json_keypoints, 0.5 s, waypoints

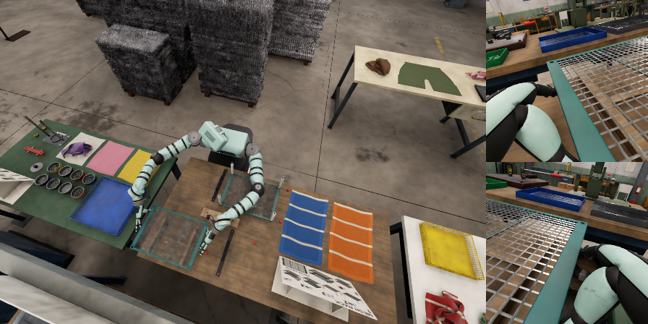R 795 -292 854, 10 57 -82, 99 -13 3, 81, tips 12 -31 89, 18 108 93, 4 132 83. L 810 79 853, 6 -57 -82, -100 -6 -3, 81, tips 13 31 89, 18 -106 95, 4 -129 85. Base. Camera 983 350 2125, -52 -12 -85, -27 96 2
{"right": {"points": [783.3, -359.4, 951.8, 745.2, -285.1, 852.1, 844.9, -298.1, 855.1], "thumb": [11.6, -31.1, 88.9], "index": [17.7, 108.4, 93.4], "middle": [3.5, 131.6, 82.5]}, "left": {"points": [803.0, 147.2, 951.2, 759.5, 76.2, 851.2, 859.9, 81.8, 854.2], "thumb": [12.6, 31.2, 89.3], "index": [18.5, -106.1, 95.3], "middle": [3.7, -129.0, 85.4]}, "base": [0.0, 0.0, 0.000]}

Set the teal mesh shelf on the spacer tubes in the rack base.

{"right": {"points": [738.0, -355.0, 966.3, 699.0, -281.4, 866.4, 798.9, -292.9, 869.6], "thumb": [12.5, -31.5, 89.1], "index": [23.2, 107.4, 94.9], "middle": [3.6, 131.9, 82.5]}, "left": {"points": [756.9, 145.9, 965.6, 712.5, 75.8, 865.4, 812.9, 79.8, 868.6], "thumb": [13.3, 31.1, 89.4], "index": [23.9, -106.2, 95.8]}}
